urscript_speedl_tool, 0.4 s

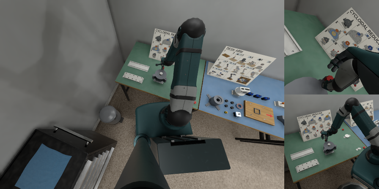R 202 796 621, 0 100 0, 9 0 100, 35, tips 12 19 125, 21 69 125, 4 69 125. Base. Camera 927, 0 93 36, 100 0 0

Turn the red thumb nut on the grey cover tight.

speedl(in_tool([-0.038, -0.072, -0.002, 0.00, 0.00, 0.08]), a=5)
rq_move(179)
set_thumb([-0.004, 0.000, 0.001])
set_index([0.000, 0.000, 0.000])
set_middle([0.000, 0.000, 0.000])
set_base([0.001, 0.000, 0.004])
